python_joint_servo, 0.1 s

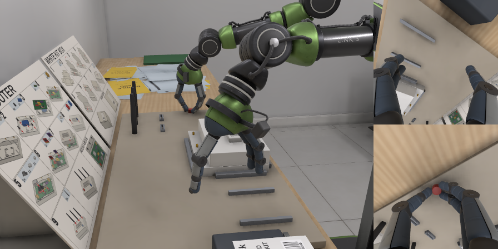R joints 13 3 72 -13 -37 -159, 508 -333 34, -1 1 -100, -90 43 2, 13, tips 0 -16 146, 12 14 147, -12 14 147. L joints 1 -2 90 -19 -52 -149, 511 257 109, 0 0 -100, 91 42 0, 122, tips 0 70 145, 12 -69 146, -12 -69 146. Torso joints 776. Base. Camera 643 804 435, -10 -92 -38, -99 11 -1
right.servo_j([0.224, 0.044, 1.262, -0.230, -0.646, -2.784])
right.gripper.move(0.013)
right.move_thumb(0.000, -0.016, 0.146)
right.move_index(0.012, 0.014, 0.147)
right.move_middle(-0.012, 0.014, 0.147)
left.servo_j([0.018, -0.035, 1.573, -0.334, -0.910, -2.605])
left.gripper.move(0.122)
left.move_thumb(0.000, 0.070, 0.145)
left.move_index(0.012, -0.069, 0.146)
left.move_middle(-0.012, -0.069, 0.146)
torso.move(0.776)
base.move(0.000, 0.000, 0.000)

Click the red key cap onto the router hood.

right.servo_j([0.223, 0.045, 1.260, -0.230, -0.646, -2.784])
right.gripper.move(0.000)
right.move_thumb(0.000, -0.010, 0.144)
right.move_index(0.012, 0.011, 0.146)
right.move_middle(-0.012, 0.011, 0.146)
left.move_index(0.012, -0.069, 0.147)
